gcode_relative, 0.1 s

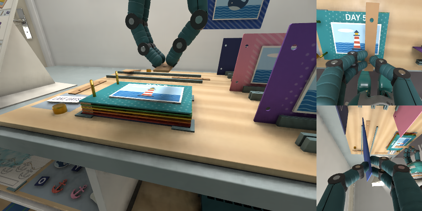R 659 -149 1051, -11 69 -72, -99 -15 1, 0, tips 0 -7 145, 12 8 147, -12 6 146. L 376 56 885, 0 0 -100, -2 -100 0, 3, tips 0 9 146, 12 -11 146, -12 -11 147. Base. Head 13 25. Camera 180 21 897, 88 21 -42, 23 -97 0

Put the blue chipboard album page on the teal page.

T1 M100 (thumb) 0.0 -0.2 0.9
T2 G91 G1 X4.3 Y14.7 Z0.6 A0.0 B0.0 C0.0 S0.0
